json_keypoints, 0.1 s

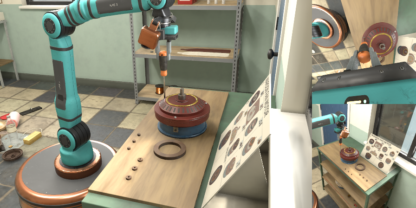R 599 -160 284, 1 0 -100, 100 -7 1, 31. Base. Camera 832 -1323 620, -21 89 -41, 98 21 -4
{"arm": {"points": [598.6, -160.1, 403.5, 573.9, -158.1, 283.4, 624.6, -161.9, 283.7]}, "base": [0.0, 0.0, 0.000]}

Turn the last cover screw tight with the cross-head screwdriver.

{"arm": {"points": [601.1, -160.5, 402.4, 593.1, -153.7, 282.5, 608.8, -166.1, 282.4]}, "base": [-0.1, 0.1, 0.000]}
